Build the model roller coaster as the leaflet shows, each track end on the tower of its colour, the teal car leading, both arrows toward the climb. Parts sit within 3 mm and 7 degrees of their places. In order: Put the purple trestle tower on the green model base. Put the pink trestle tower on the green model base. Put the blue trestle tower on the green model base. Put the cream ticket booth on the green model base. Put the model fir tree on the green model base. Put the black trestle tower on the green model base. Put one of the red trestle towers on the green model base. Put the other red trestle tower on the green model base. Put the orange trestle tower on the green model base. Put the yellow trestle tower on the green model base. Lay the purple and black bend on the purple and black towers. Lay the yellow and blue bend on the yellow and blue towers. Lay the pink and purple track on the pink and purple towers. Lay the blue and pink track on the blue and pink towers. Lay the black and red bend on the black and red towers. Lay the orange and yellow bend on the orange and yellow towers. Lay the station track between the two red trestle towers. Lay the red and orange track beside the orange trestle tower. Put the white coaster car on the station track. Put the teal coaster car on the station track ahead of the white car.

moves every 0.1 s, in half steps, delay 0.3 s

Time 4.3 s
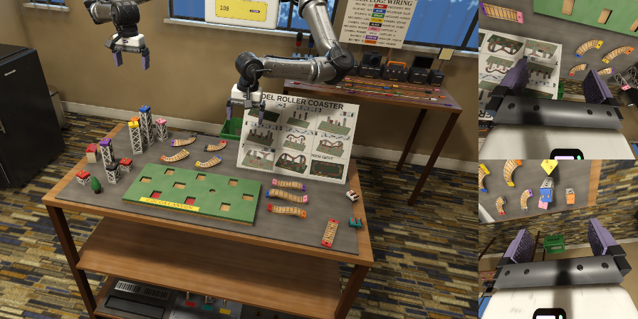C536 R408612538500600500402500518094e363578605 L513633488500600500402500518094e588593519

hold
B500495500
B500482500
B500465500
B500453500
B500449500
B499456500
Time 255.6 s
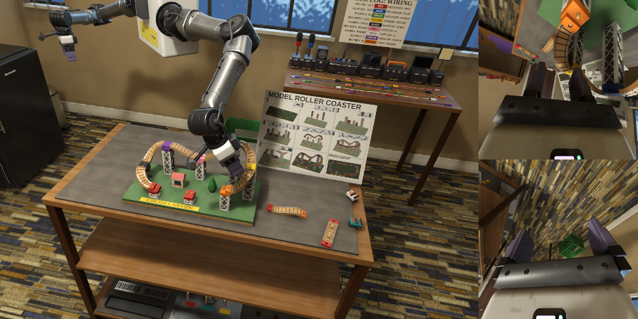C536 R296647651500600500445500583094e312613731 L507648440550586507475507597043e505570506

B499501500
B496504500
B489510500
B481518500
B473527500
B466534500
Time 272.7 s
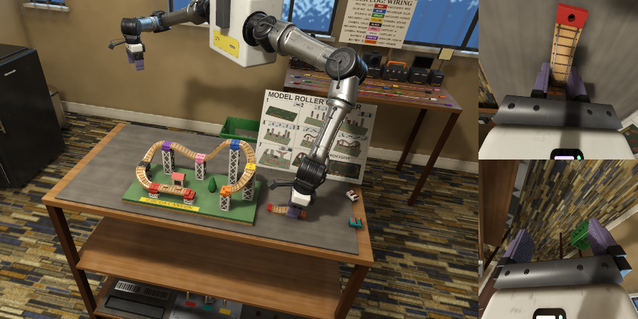C536 R383647635500600500445500583094e399614714 L555693441484599503519500598029e586583485

L479404500501500496500
L473390501501500496500
L469382500500500494500
L467384501500500494500
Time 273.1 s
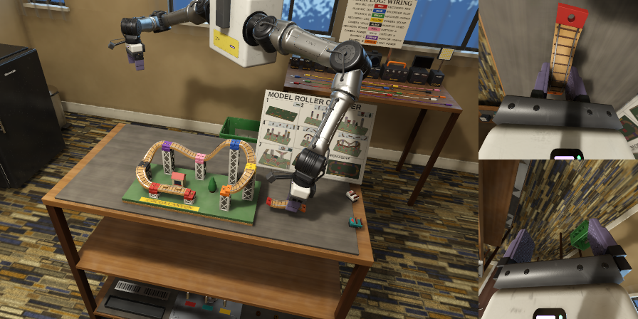C536 R383647635500600500445500583094e399613714 L553681441485599503519500598029e591575488

L460394500500500494500e519476521
L450410500499500492500
L429438503498500487500
L411468503497500485500
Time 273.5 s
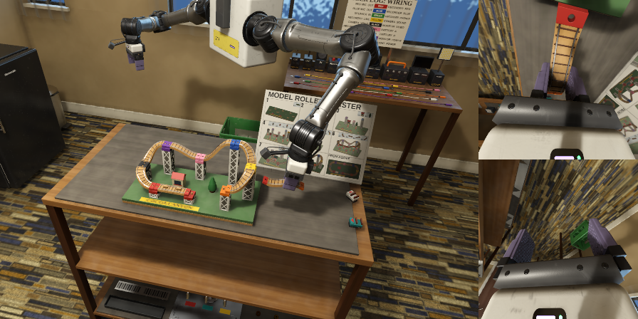C536 R383647635500600500445500583094e399614714 L547657441490599502519500598029e596567494

L392496503497500482500
L387512503497500479500
L384526503495500478500
L387534503496500480500
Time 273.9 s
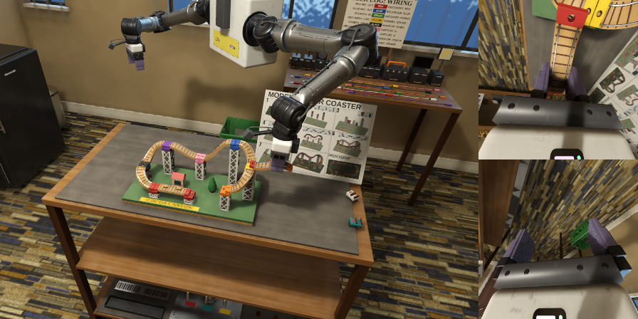C536 R383647635500600500445500583094e399614714 L532646441499600500519500598029e590572488

L391546504496500480500
L400556503496500483500e395580466
L414568502497502485500
L431570501496502486500
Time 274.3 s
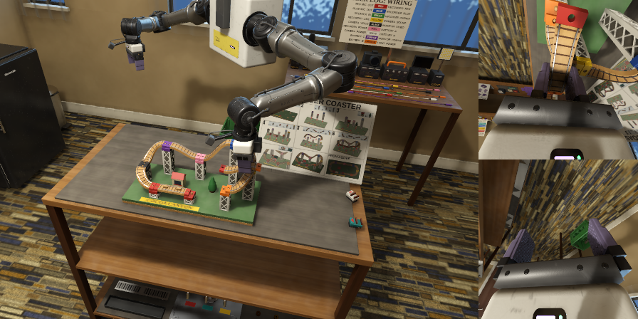C536 R383647635500600500445500583094e399614714 L508651441514599498518500598029e571592477

L453562502
L472548502498500496500
L490530499
L497516500
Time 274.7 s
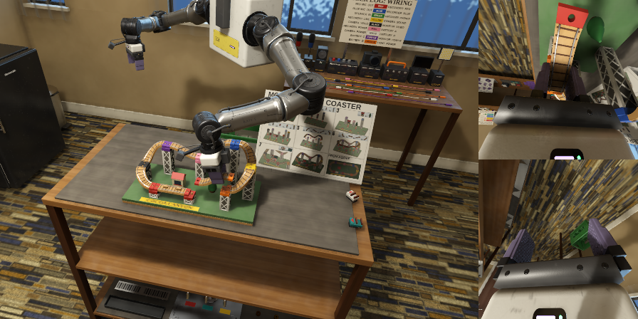C536 R383647635500600500445500583094e399614714 L491665442525597495519500598029e553604474

L500506500
hold
hold
hold
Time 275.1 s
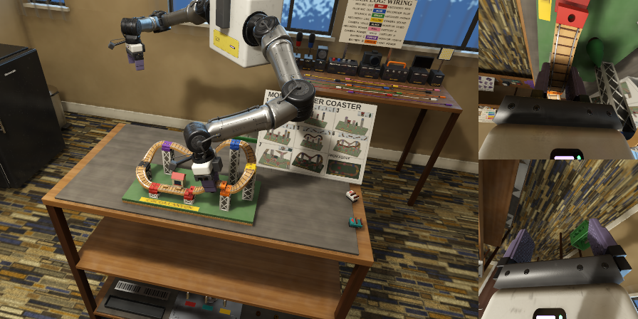C536 R383647635500600500445500583094e399614714 L489670442526596495519500598029e551607474

hold
L501500498
L501502498500500497500
L501506498
L500508500
L500510500
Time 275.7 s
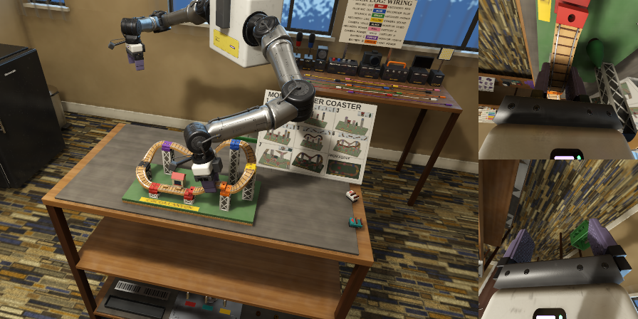C536 R383647635500600500445500583094e399614714 L489671442526596495519500598029e551607474

L500510500
hold
hold
hold
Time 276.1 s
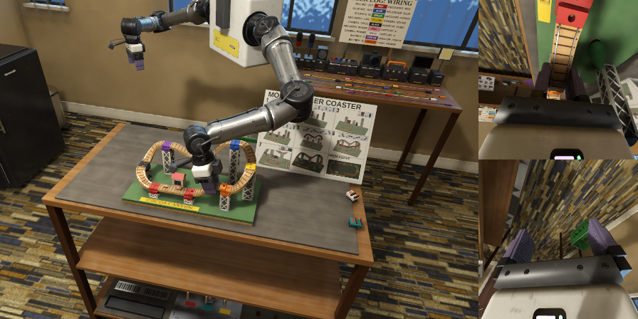C536 R383647635500600500445500583094e399614714 L489673442527596495519500598029e550607474

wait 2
L499502502
L500504500
L500506500
L500504500500500500511
hold
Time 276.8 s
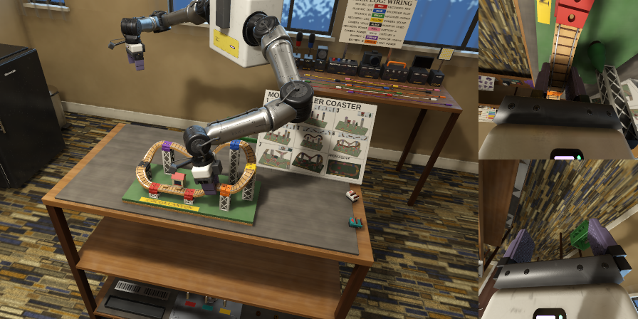C536 R383647635500600500445500583094e399614714 L489673442527596495519500598029e550608474

hold
hold
hold
L500502500
hold
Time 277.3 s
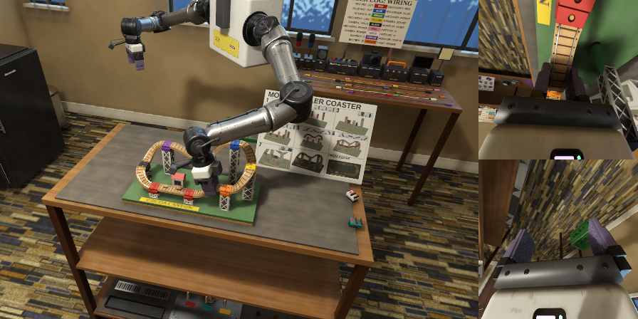C536 R383647635500600500445500583094e399614714 L489673442527596495519500598033e550608474

hold
hold
L500490500
L500476500500500500506
L503450500500498500500
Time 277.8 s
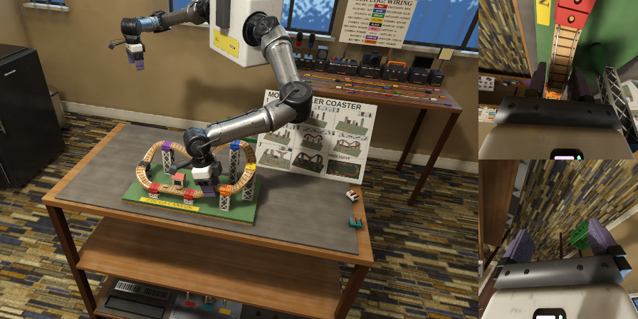C536 R383647635500600500445500583094e399614714 L489674442527596495519500598040e550608474

L510430501499494502500
L531422503496484505500
L556428508493474505500
L583442513491460508500
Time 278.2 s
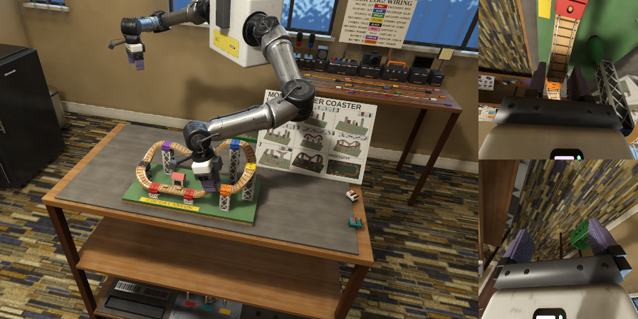C536 R383647635500600500445500583094e399614714 L490665442527596495517500598041e552604473

L600456515489450509500
L612468517489444509500
L615478520489442509500
L616492521490440512500
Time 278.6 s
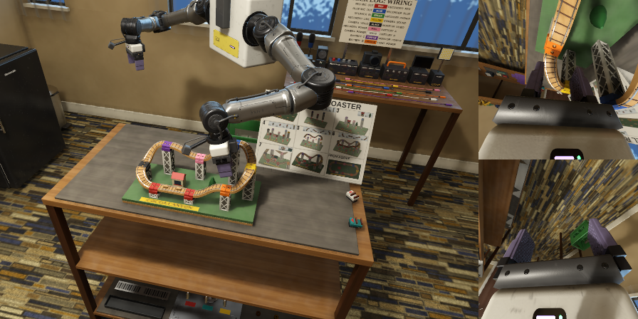C536 R383647635500600500445500583094e399614714 L505652444523597495491507599046e569592476

L616504518490440512500
L616516518492442512500e568426556
L611528518494444510500e554440551
L611538518494442510500
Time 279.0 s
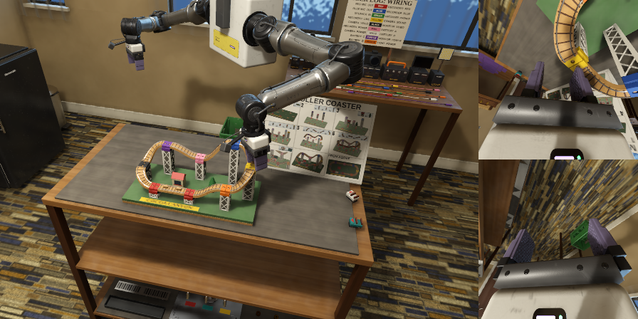C536 R383647635500600500445500583094e399614714 L529650448517598495450513586046e588573486

L611544518495442509500
L609544517495444512500
L608546519497446510500
L609544517497444510500
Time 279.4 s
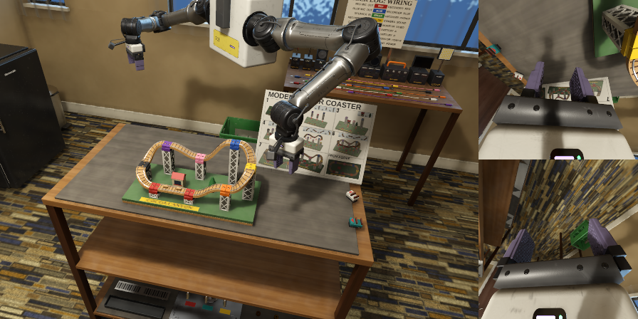C536 R383647635500600500445500583094e399614714 L552657452511599497419511558046e597562496

L609544517497444510500e522492527
L609544517498444509500e522500524
L608546519499444507500e521514518
L608546519501444508500e521518518
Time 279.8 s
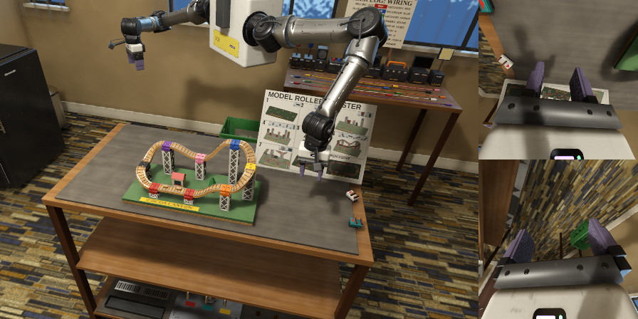C536 R383647635500600500445500583094e399614714 L575667456505600497402505521046e601558502

L609544517499444510500
L602542516501448508500
R500500500 L590538514502454507500
L566534512500466506500
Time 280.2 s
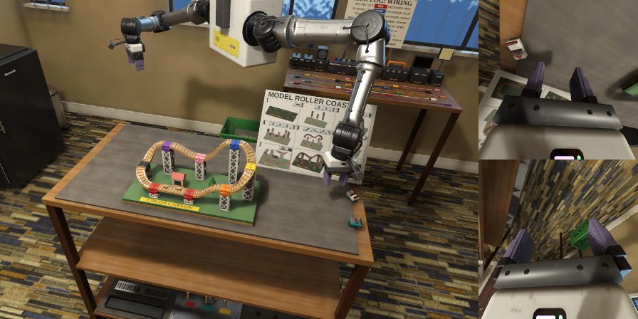C536 R383647635500600500445500583094e399614714 L597676460499600498402499480046e606562506

L544526506500478503500
L523518504500488500500
L507510501500496500500
L500504500
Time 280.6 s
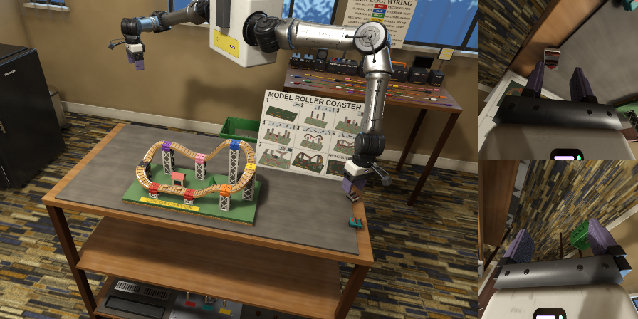C536 R383647635500600500445500583094e399614714 L612683462495600498410495456046e610569509

hold
hold
L500500500
hold
hold
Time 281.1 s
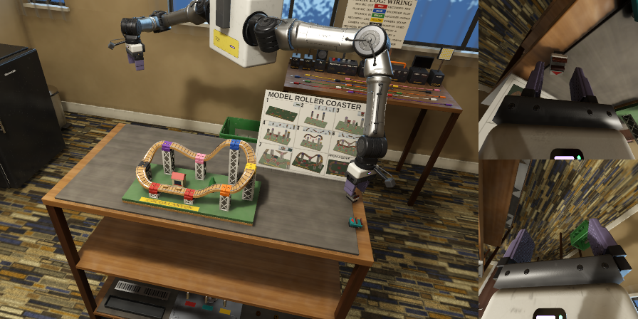C536 R383647635500600500445500583094e399614714 L613685463495600497411495454046e610571509

L500506500501500498500
L498514499503500497500
L498526499
L498532499501500498489
L500532500
L500526500
L501514498
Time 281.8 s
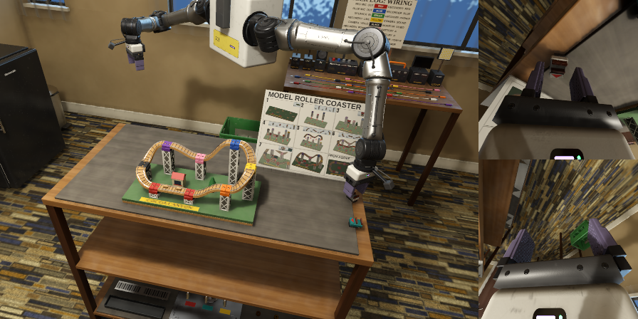C536 R383647635500600500445500583094e399614714 L613688462497600499411496454046e608574506

hold
hold
L500500500500500500465
hold
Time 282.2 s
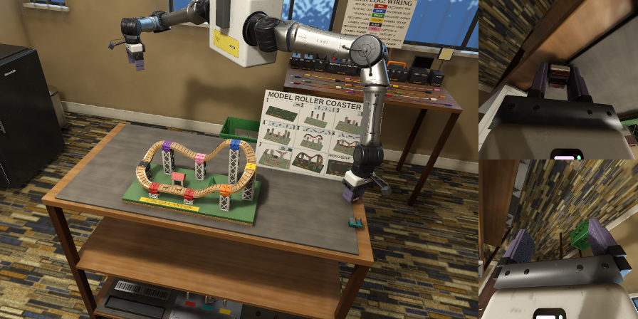C536 R383647635500600500445500583094e399614714 L613693462497600499411497454035e608577505

hold
hold
hold
hold
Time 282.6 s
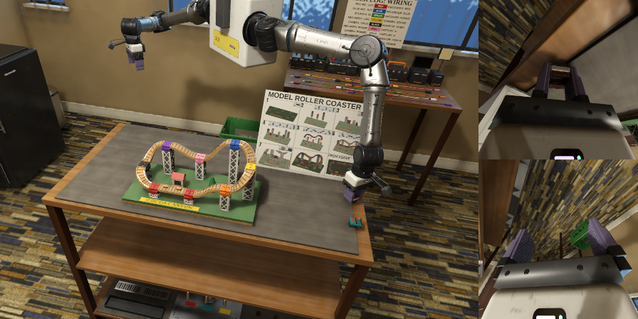C536 R383647635500600500445500583094e399614714 L613693462497600499411497454027e608577505

L496492502500502500500
L489482501500504500500
L469466497500512500500
L444454494500522500500
L419448494500532500500
L399446492500540500500
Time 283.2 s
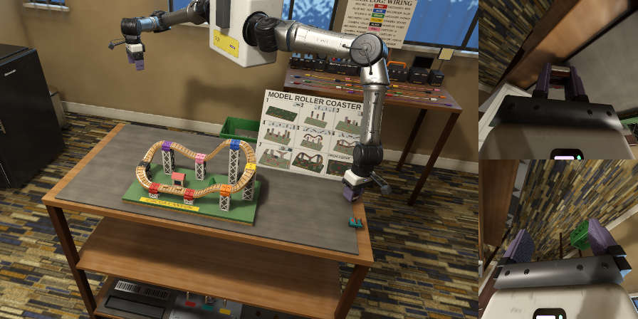C536 R383647635500600500445500583094e399614714 L611690462497600499410497456027e608573505

L387446493500544500500
L383446492500546500500
L384446490500544500500
L384446490500544500500e493486496
